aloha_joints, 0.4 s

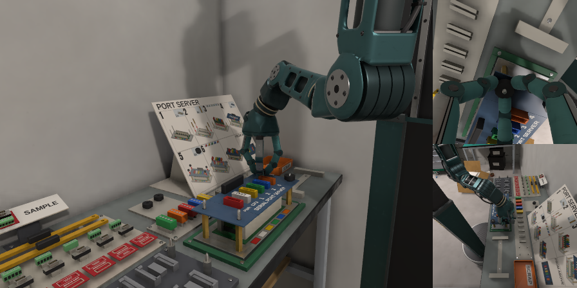R joints 102 -2 104 24 -70 141, 54 -341 90, 0 1 -100, -43 90 1, 22, tips 0 -19 152, 16 9 152, -17 10 152. Torso joints 813. Base. Camera 415 270 320, -35 -91 -22, -93 37 -3
[1.773, -0.040, 1.807, 0.424, -1.217, 2.466, 0.15, 0.000, -0.019, 0.152, 0.016, 0.009, 0.152, -0.017, 0.010, 0.152, 0.813, 0.000, 0.000, 0.000]

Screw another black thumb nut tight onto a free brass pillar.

[1.810, -0.004, 1.767, 0.556, -1.351, 2.192, 0.19, 0.000, -0.023, 0.152, 0.019, 0.011, 0.152, -0.019, 0.011, 0.152, 0.813, 0.000, 0.000, 0.000]
